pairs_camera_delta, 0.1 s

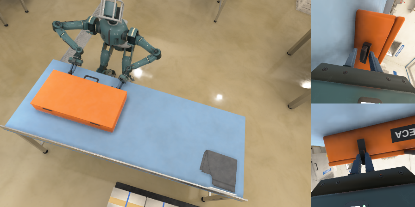R -768 -295 1767, -30 95 -13, 95 30 2, 12. L -345 -144 1801, -44 89 -13, -4 -16 -99, 36. Base. Camera 1599, 14 -48 -87

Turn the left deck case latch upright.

R: position x=+5 y=+2 z=-1 rotation rx=+0.1 ry=-0.8 rz=-0.4 grip=-4 | L: position x=+2 y=+2 z=+1 | base forward=+0 left=+0 turn_left=+0.0
